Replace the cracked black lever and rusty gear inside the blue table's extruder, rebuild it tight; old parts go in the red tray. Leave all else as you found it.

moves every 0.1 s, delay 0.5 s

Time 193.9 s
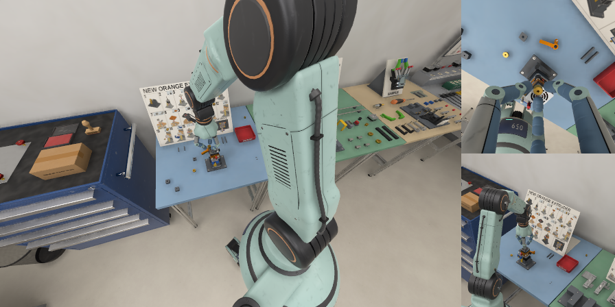C554 R474634352500600500599500514022t500481646i516510646m484509646e513514298

hold
hold
hold
Rt500504500i496498500m503498500
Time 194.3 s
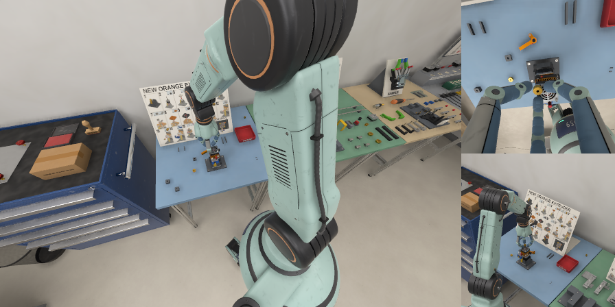C554 R474634352500600500585500447022t500481646i516510646m484509646e513514298

hold
Rt500504500i496498500
Rt500504500i497498500m504498500
Rt500501499i498499499m502499499
Rt500504498i494497497m505497497
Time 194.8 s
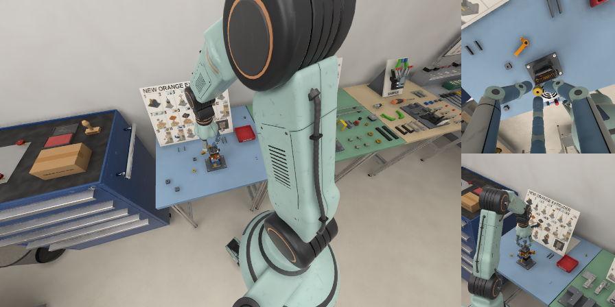C554 R474634352500600500579500439022t500481646i516509646m484509646e513514298

Rt500505497i493496496m506496496
Rt500506498m506496497
R500500500500488500500i494496497
R500500500500466500500
